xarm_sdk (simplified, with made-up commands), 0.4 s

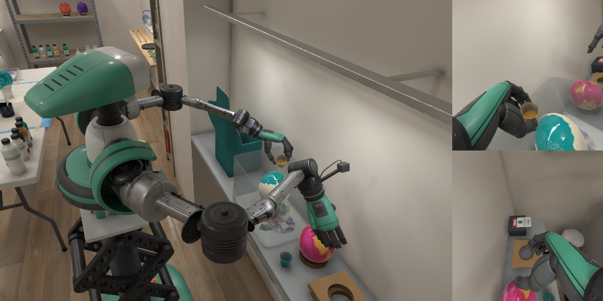R 545 -472 263, 58 -2 -81, -41 -87 -27, 62, tips 15 8 124, 22 85 125, 4 85 125, -13 86 121, -27 88 110. L 601 -117 273, 18 -39 -90, -79 49 -37, 33, tips 15 -22 124, 21 -71 125, 4 -69 125, -13 -65 122, -28 -67 109. Base. Camera -40 -852 936, 40 73 -55, 88 -47 2
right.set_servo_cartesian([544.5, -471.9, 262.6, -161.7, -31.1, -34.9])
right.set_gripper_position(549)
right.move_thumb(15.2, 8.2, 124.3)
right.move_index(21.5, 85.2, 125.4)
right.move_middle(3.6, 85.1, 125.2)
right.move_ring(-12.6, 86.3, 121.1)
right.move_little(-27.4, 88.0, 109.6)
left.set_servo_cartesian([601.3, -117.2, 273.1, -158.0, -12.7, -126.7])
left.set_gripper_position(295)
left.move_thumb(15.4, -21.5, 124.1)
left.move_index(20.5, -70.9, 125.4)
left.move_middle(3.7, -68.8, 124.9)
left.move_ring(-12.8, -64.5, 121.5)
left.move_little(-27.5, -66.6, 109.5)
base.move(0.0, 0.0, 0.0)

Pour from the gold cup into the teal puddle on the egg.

right.set_servo_cartesian([544.4, -471.8, 262.7, -161.7, -31.1, -34.9])
right.set_gripper_position(544)
right.move_index(21.5, 85.4, 125.4)
right.move_middle(3.6, 85.2, 125.3)
right.move_little(-28.0, 87.3, 109.4)
left.set_servo_cartesian([600.1, -117.7, 272.0, -157.4, -11.0, -126.8])
left.set_gripper_position(166)
left.move_thumb(14.4, -27.5, 123.1)
left.move_index(21.0, -66.5, 124.7)
left.move_middle(3.8, -66.5, 124.2)
left.move_little(-27.4, -67.1, 109.4)
base.move(0.1, -0.1, 0.0)
